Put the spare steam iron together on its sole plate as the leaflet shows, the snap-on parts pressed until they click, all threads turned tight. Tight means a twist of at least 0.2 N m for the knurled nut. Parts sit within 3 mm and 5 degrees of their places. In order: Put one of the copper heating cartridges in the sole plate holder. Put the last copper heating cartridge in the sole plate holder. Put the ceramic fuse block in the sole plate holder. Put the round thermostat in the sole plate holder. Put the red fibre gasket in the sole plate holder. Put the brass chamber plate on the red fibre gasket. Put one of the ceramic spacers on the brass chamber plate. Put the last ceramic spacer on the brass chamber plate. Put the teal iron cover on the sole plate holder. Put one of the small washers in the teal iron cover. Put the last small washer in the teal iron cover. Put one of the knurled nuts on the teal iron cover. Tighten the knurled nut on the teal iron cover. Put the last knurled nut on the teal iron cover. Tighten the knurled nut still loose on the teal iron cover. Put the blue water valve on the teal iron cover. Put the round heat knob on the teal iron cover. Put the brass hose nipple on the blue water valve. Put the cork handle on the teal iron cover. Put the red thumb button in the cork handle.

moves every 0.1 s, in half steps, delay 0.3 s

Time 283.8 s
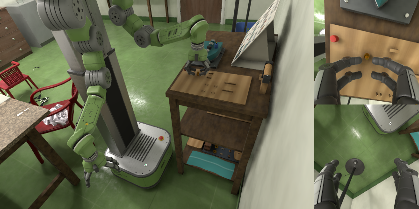C542 R410700358500600500590500543126t518426647i518574647m482574647r482426647e417618433 L534650465500600501596500472019t519518630i518483630m482483630r482518630e470606503

L499508502
hold
hold
hold
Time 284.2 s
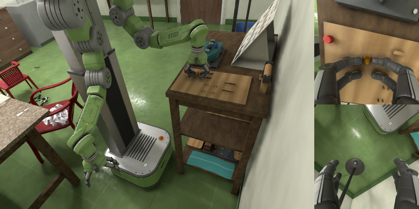C542 R410700358500600500590500543126t518426647i518574647m482574647r482426647e417618433 L534655465500600500596500472019t519518630i518483630m482483630r482518630e469608503

Lt500495500i500505500m500504500r500495500
hold
Li500505500m500505500r500495500
Lt500502500i500502500m500505500r500495500
Li500500499m500505500r500495500
Lm500505500r500495500
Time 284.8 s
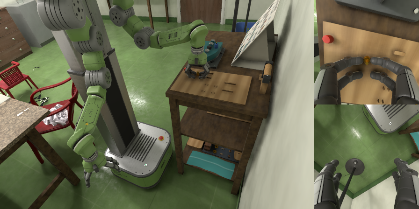C542 R410700358500600500590500543126t518426647i518574647m482574647r482426647e417618433 L534655465501600500596500472013t519514630i518486631m482485630r482515631e469608503

Li500499500m500505500r500495500
Lm500505500r500495500
Lt500497499i500502499m500502499r500498499
Lt500493498i500508497m500506496r500494496
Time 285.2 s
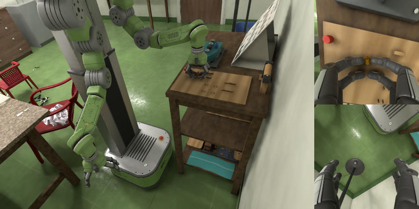C542 R410700358500600500590500543126t518426647i518574647m482574647r482426647e417618433 L534655465500600500596500472014t519516630i518486630m482491630r482509631e469608503

Lt500494500i500505500m500503499r500497499
Lt500498500i500502500m500503499r500497499
Lt500496497i500506496m500507496r500493496
Lt500493495i500511492m500511492r500488492
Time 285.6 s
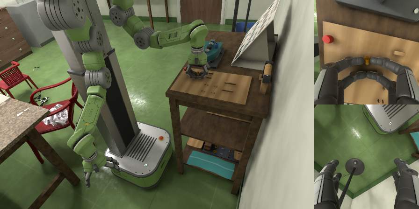C542 R410700358500600500590500543126t518426647i518574647m482574647r482426647e417618433 L534655465500600500596500472011t519514630i518487630m482494630r482506630e469608503

Li500512493m500512492r500488492
Lt500492496m500513493r500487492
hold
hold
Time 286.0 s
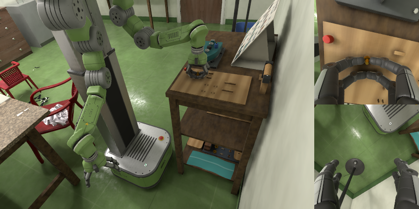C542 R410700358500600500590500543126t518426647i518574647m482574647r482426647e417618433 L534655465500600500596500472009t519513630i518488630m482494630r482506630e469608503

L501486503i500512493
L506472510
L519462528
L531458548499500502500
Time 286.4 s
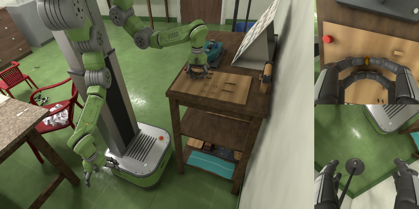C542 R410700358500600500590500543126t518426647i518574647m482574647r482426647e417618433 L534655465500600500596500472009t519512630i518488630m482495630r482506630e469608503

L544456563
L549456571500500500500
L553458572
L553458572
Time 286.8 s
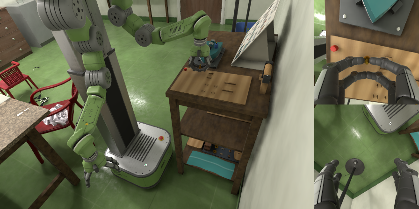C542 R410700358500600500590500543126t518426647i518574647m482574647r482426647e417618433 L539647472500600500596500472009t519512630i518488630m482495630r482506630e471605503

L552460574
L552464574
L552468574
L552470574
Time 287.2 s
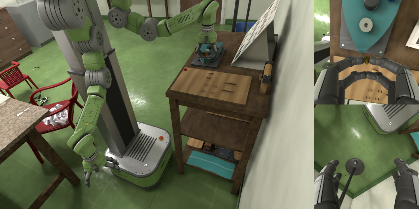C542 R410700358500600500590500543126t518426647i518574647m482574647r482426647e417618433 L551638487500600499596500472009t519512630i518488630m482495630r482506630e478598504

L551476571
L546488567
L531502548
L516514526
